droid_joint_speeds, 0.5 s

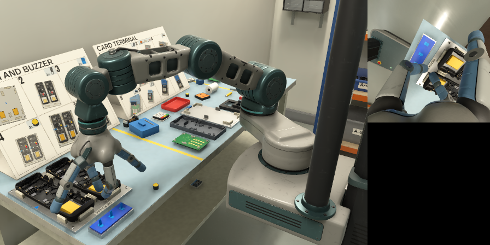R joints 36 -104 55 44 -6 81 89, 377 392 71, -2 0 -100, 97 -26 -2, 9, tips 0 -15 156, 114 0 146, 0 14 155, -116 0 145. Torso joints 511. Base. Camera -164 855 586, 50 -75 -44, -83 -55 0

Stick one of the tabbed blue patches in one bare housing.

[0.00, -0.15, 0.01, 0.01, 0.16, -0.02, -0.42, 0.94, 0.000, 0.000, 0.000, -0.002, 0.000, 0.001, 0.000, 0.000, 0.000, -0.005, 0.000, -0.004, 0.001, 0.000, 0.000, 0.000]
